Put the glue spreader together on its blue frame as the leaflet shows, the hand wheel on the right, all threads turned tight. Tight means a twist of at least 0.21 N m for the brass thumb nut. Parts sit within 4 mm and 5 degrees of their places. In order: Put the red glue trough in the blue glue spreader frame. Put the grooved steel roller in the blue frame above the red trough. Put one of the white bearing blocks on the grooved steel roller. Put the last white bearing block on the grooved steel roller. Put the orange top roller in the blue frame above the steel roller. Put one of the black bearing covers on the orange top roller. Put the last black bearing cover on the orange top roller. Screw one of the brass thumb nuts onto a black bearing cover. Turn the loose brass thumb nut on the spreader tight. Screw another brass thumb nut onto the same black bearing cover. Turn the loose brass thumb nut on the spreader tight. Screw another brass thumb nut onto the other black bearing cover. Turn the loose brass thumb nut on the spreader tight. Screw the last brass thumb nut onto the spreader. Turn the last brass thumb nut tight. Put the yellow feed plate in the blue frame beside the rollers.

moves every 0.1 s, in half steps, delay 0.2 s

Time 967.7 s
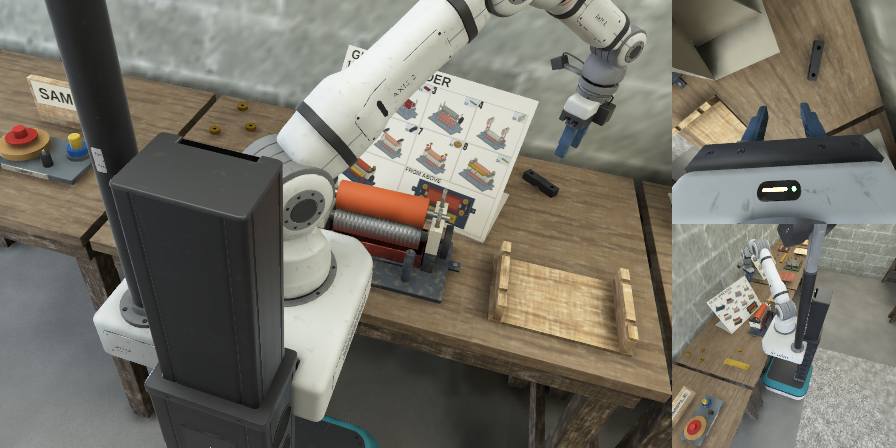C542 R623663491496600503573501569046e553565445

R518602551499514496500
R509590533499510496500
R504574519500508498500
R502554511500504498500
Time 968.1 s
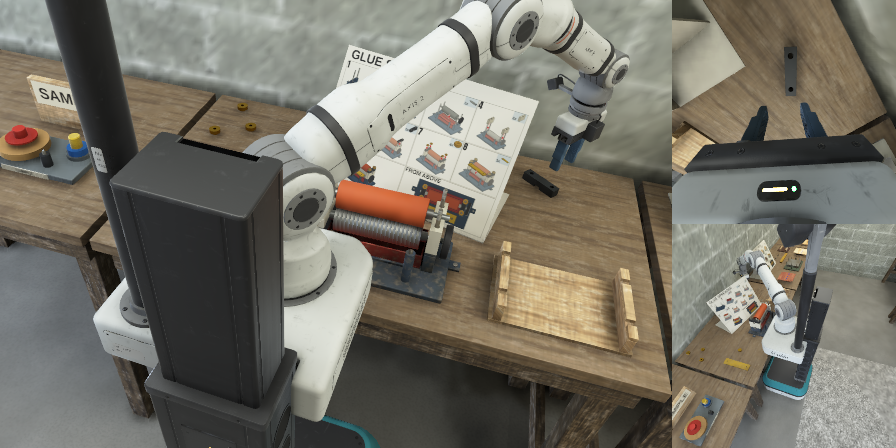C542 R630685504499600500580501559046e561588456

R501536504500502498500
R500518502
R498508500
hold
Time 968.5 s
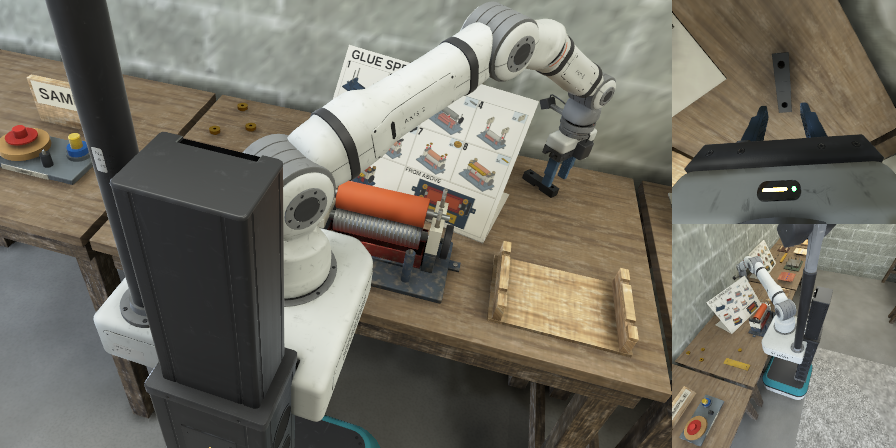C542 R630694506500600500582500557046e563593458

hold
R500500500
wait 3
R499514504
R499530506
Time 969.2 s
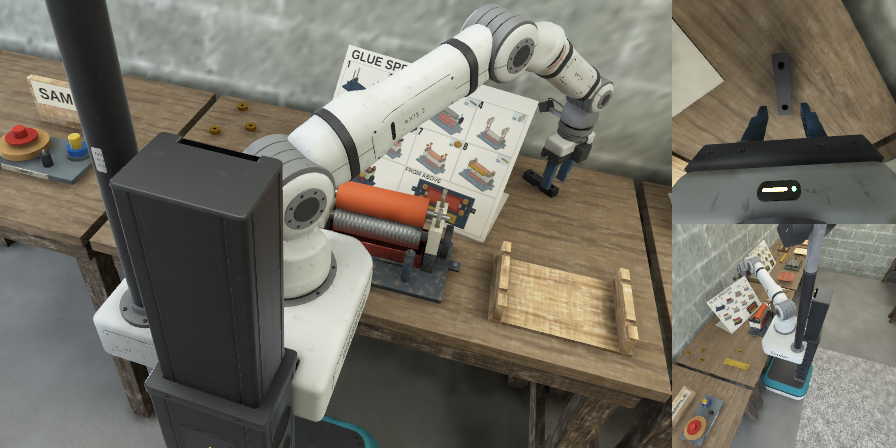C542 R630696506500600500582500557046e563594458

R499532506
R500522502
hold
hold
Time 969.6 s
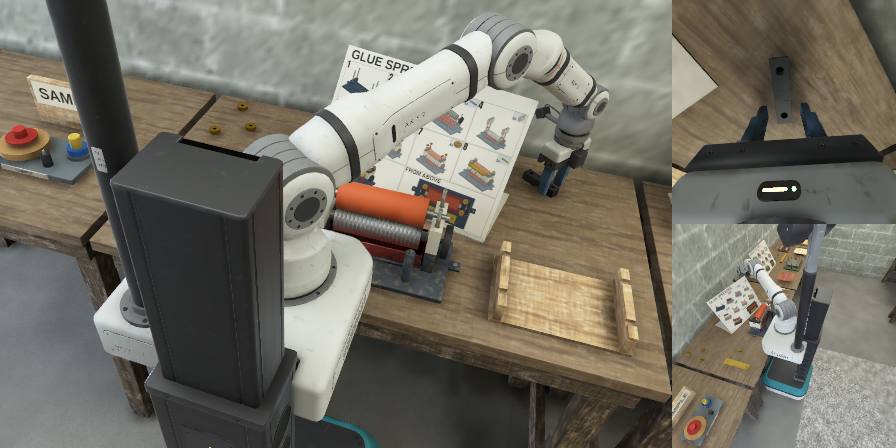C542 R630701507500600500582500557046e563597459

hold
R500500500500502502464
hold
R500500498500500500500
hold
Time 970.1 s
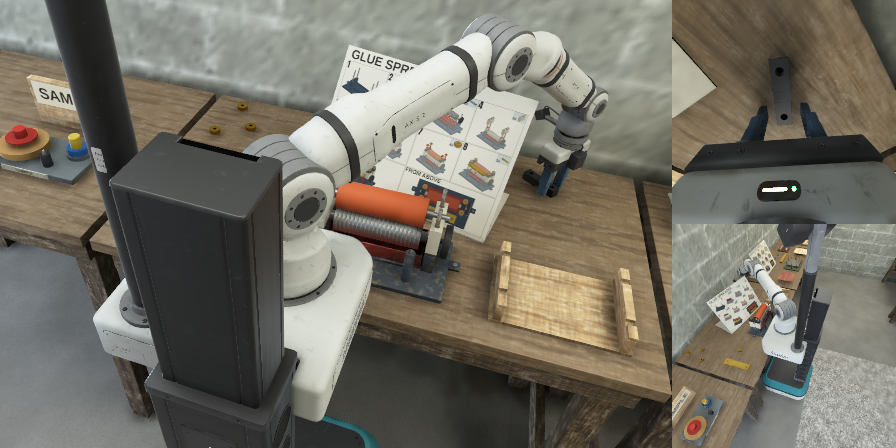C542 R630701507500600500582500557046e563598459

hold
hold
hold
hold
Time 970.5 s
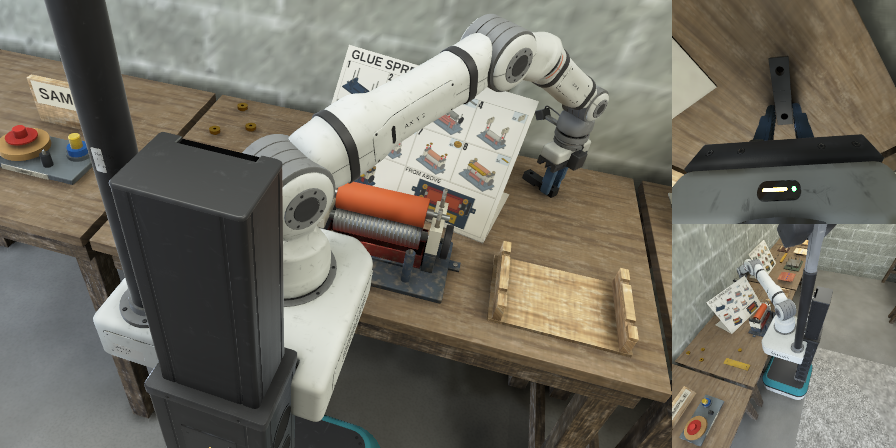C542 R630701507500600500582500557022e563598459

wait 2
R500488500
R498472500
R497448495500502500500
R495432485500506500500
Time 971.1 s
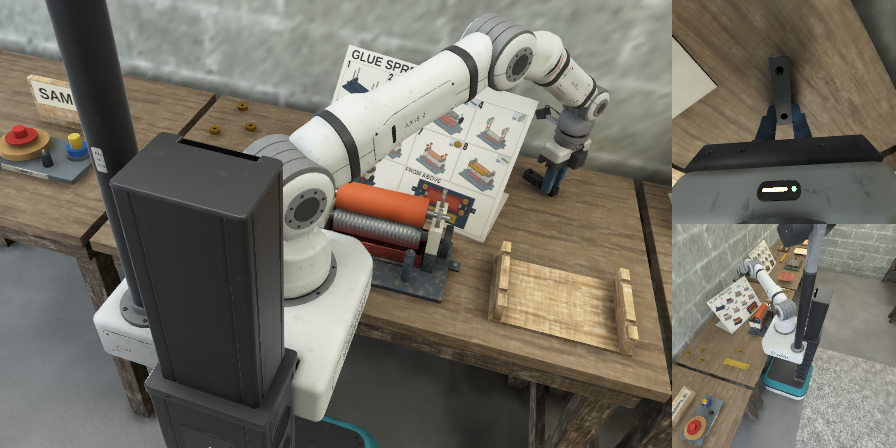C542 R630700507500600500582500557021e563598459

R490424459500512500500
R483424435500516500500
R474428419500518502500
R467436413500520502500
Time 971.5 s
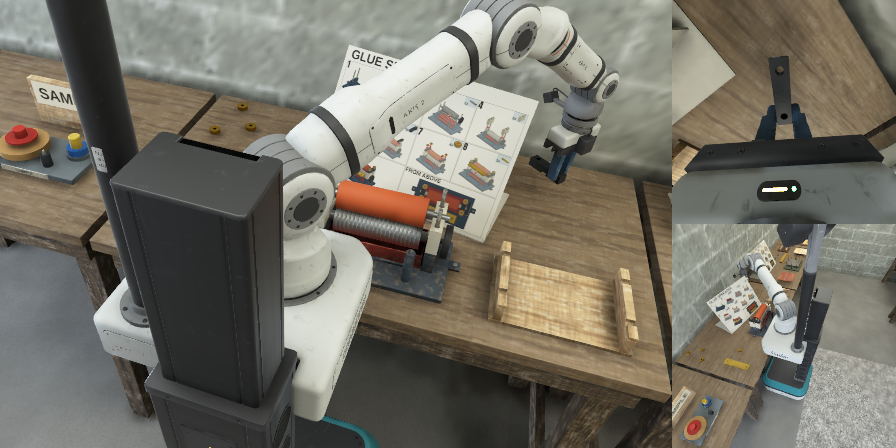C542 R629687501500600500585500552021e561587456

R459444414500522502500
R453448412500524500500
R448450416500524500500
R444452417500524502500
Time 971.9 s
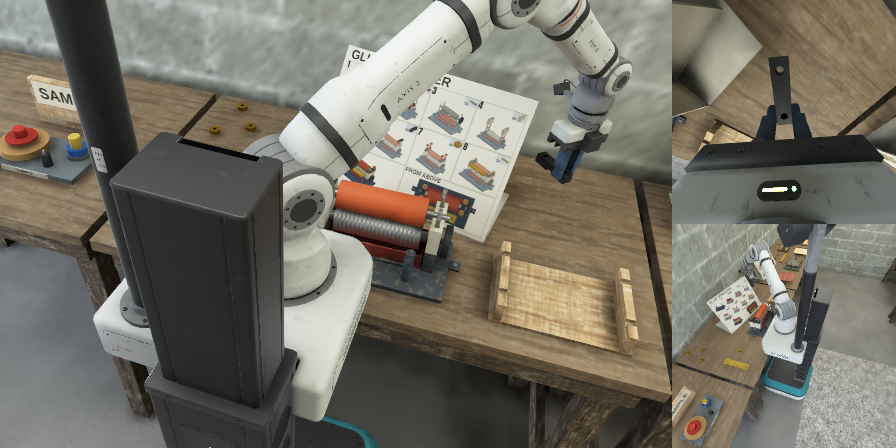C542 R622674484500600501592500539021e555567445

R437454421500526502500
R432456422500526502500
R427456428500526500500
R422460433500526502500
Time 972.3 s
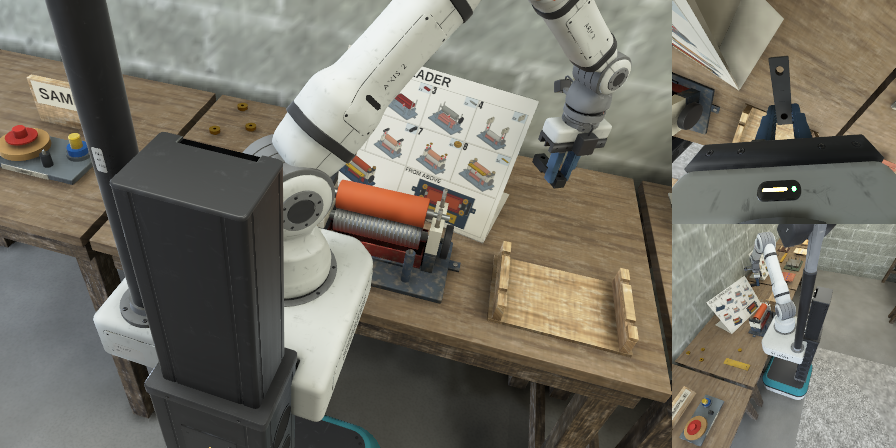C542 R610664467500600501598500522021e545551434

R417462438500526502500
R412464441500526502500
R409464446500526500500
R406468454500524500500
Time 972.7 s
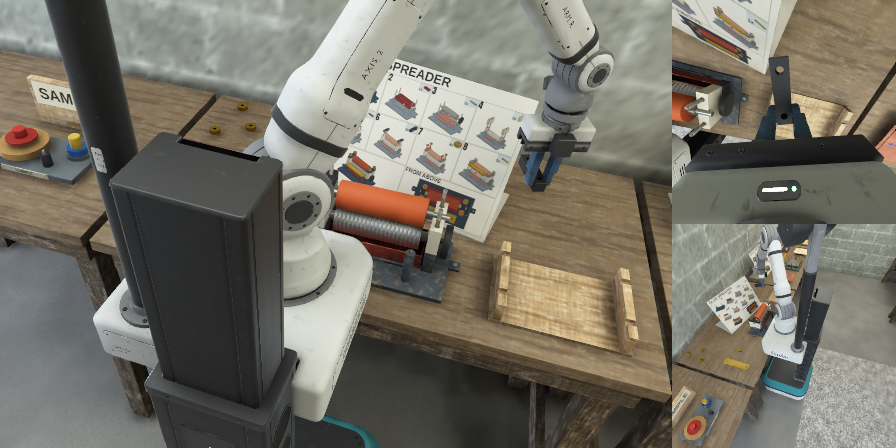C542 R594656453500600502600500504021e531539425

R402472461500524502500
R399476466500522502500
R395480474500520502500
R394486480500518502500
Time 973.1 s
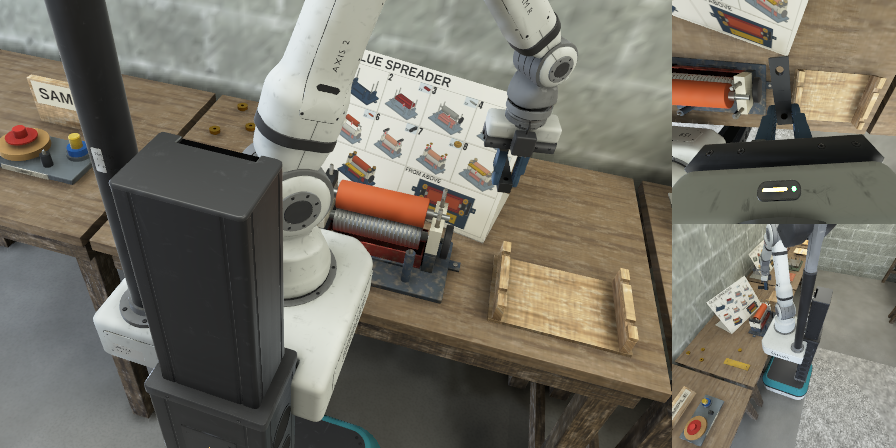C542 R574650444500600502599500486021e513530416

R409498487500514502500
R430510493500510500500
R459520500500506500500
R482522500500504502500
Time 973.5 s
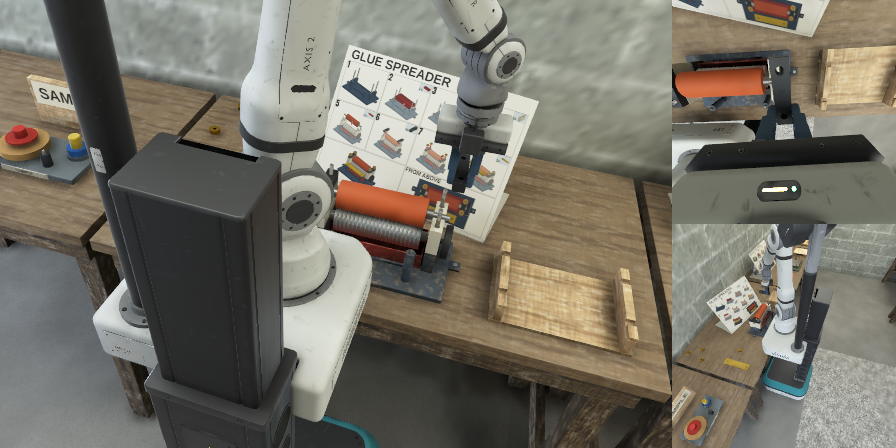C542 R554648440500600502597500475021e495525409

R496518501
R500510500
R500504500
hold
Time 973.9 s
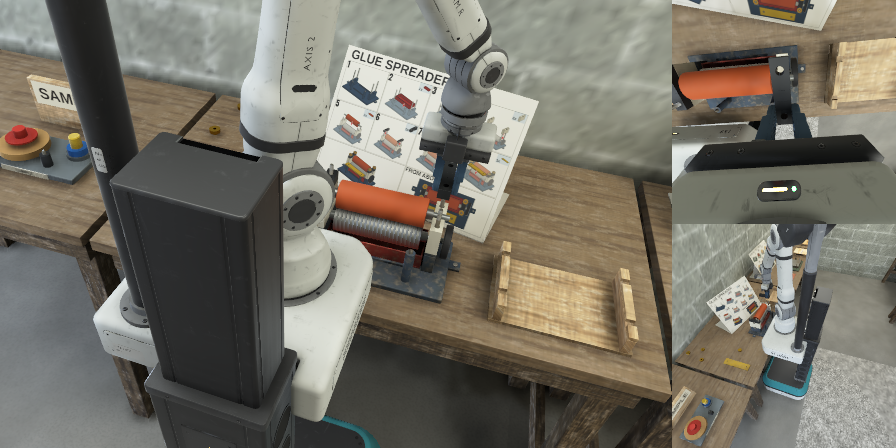C542 R550652440500600501596501472021e494525409

R502500500
hold
hold
R502510500
R504520503498500500500
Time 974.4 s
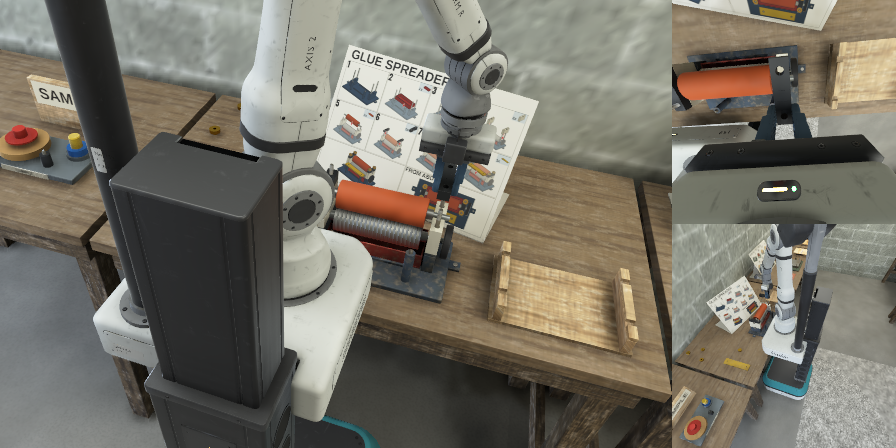C542 R550653440500600501596500472021e495525409

R504528503
R502530500
R500528500
R500522500
